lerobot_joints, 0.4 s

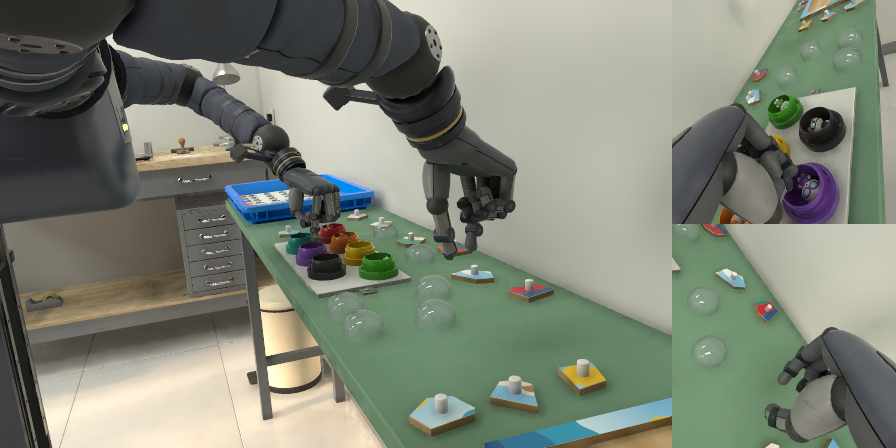R joints 107 82 -115 122 75 -47 21, 471 -310 138, 0 0 -100, 91 42 0, 12, tips 15 28 124, 15 66 125, 7 44 74, -10 41 66, -21 39 60. L joints 90 63 -119 123 78 -17 4, 419 126 58, -1 -24 -97, -53 82 -20, 0, tips 21 -44 80, 18 -46 124, 6 -43 74, -10 -40 66, -22 -39 60. Torso joints 666. Base. Camera 179 -829 301, 27 94 -22, 95 -30 -8
{"right_j1.pos": 107.2, "right_j2.pos": 81.8, "right_j3.pos": -115.1, "right_j4.pos": 122.2, "right_j5.pos": 75.3, "right_j6.pos": -46.7, "right_j7.pos": 20.5, "right_grip.pos": 13, "right_thumb_x.pos": 14.9, "right_thumb_y.pos": 27.6, "right_thumb_z.pos": 124.2, "right_index_x.pos": 15.0, "right_index_y.pos": 65.9, "right_index_z.pos": 125.5, "right_middle_x.pos": 6.7, "right_middle_y.pos": 43.7, "right_middle_z.pos": 74.3, "right_ring_x.pos": -10.0, "right_ring_y.pos": 40.6, "right_ring_z.pos": 66.3, "right_little_x.pos": -21.1, "right_little_y.pos": 38.9, "right_little_z.pos": 59.7, "left_j1.pos": 89.9, "left_j2.pos": 62.7, "left_j3.pos": -119.0, "left_j4.pos": 122.8, "left_j5.pos": 78.4, "left_j6.pos": -16.6, "left_j7.pos": 3.9, "left_grip.pos": 0, "left_thumb_x.pos": 21.1, "left_thumb_y.pos": -43.8, "left_thumb_z.pos": 80.3, "left_index_x.pos": 17.7, "left_index_y.pos": -45.6, "left_index_z.pos": 123.7, "left_middle_x.pos": 6.0, "left_middle_y.pos": -43.5, "left_middle_z.pos": 74.2, "left_ring_x.pos": -9.6, "left_ring_y.pos": -40.3, "left_ring_z.pos": 66.2, "left_little_x.pos": -22.4, "left_little_y.pos": -38.6, "left_little_z.pos": 59.9, "t1.pos": 665.9, "forward.pos": 0.0, "left.pos": 0.0, "turn_left.pos": 0.0}

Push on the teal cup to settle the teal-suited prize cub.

{"right_j1.pos": 107.2, "right_j2.pos": 81.7, "right_j3.pos": -115.1, "right_j4.pos": 122.1, "right_j5.pos": 75.4, "right_j6.pos": -46.7, "right_j7.pos": 20.5, "right_grip.pos": 13, "right_thumb_x.pos": 15.2, "right_thumb_y.pos": 27.9, "right_thumb_z.pos": 124.6, "right_index_x.pos": 15.0, "right_index_y.pos": 66.0, "right_index_z.pos": 125.4, "right_middle_x.pos": 6.6, "right_middle_y.pos": 43.7, "right_middle_z.pos": 74.5, "right_ring_x.pos": -10.1, "right_ring_y.pos": 40.7, "right_ring_z.pos": 66.5, "right_little_x.pos": -20.8, "right_little_y.pos": 38.8, "right_little_z.pos": 59.6, "left_j1.pos": 85.3, "left_j2.pos": 63.4, "left_j3.pos": -117.9, "left_j4.pos": 123.7, "left_j5.pos": 69.8, "left_j6.pos": -15.2, "left_j7.pos": 9.4, "left_grip.pos": 0, "left_thumb_x.pos": 21.6, "left_thumb_y.pos": -43.8, "left_thumb_z.pos": 80.7, "left_index_x.pos": 17.4, "left_index_y.pos": -47.6, "left_index_z.pos": 124.1, "left_middle_x.pos": 6.0, "left_middle_y.pos": -43.3, "left_middle_z.pos": 74.4, "left_ring_x.pos": -9.6, "left_ring_y.pos": -40.3, "left_ring_z.pos": 66.1, "left_little_x.pos": -22.1, "left_little_y.pos": -38.6, "left_little_z.pos": 60.1, "t1.pos": 665.9, "forward.pos": 0.0, "left.pos": 0.0, "turn_left.pos": 0.0}
